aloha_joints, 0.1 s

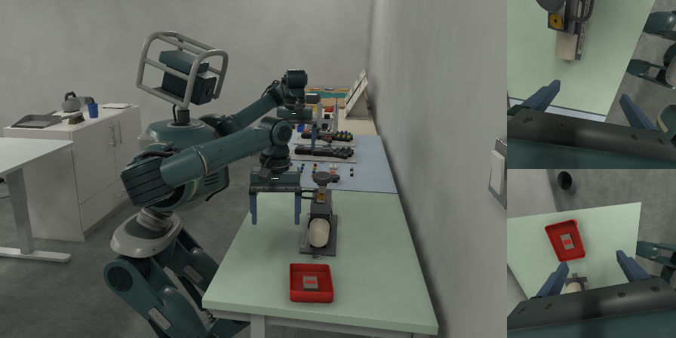R joints 134 66 -111 117 -67 100 -50, 366 -296 174, 2 0 -100, -99 -15 -2, 88. L joints 123 43 -86 112 -57 105 -13, 343 157 238, 0 1 -100, -100 -4 0, 110. Torso joints 252. Base. Camera 537 -1246 598, -22 93 -30, 97 23 0
[2.152, 0.758, -1.496, 1.961, -0.988, 1.833, -0.234, 1.00, 2.336, 1.160, -1.929, 2.035, -1.169, 1.743, -0.869, 0.80, 0.252, 0.000, 0.000, 0.000]

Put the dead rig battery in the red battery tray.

[2.152, 0.757, -1.496, 1.961, -0.989, 1.833, -0.234, 1.00, 2.351, 1.162, -1.917, 2.039, -1.147, 1.774, -0.859, 1.00, 0.252, 0.000, 0.000, 0.001]
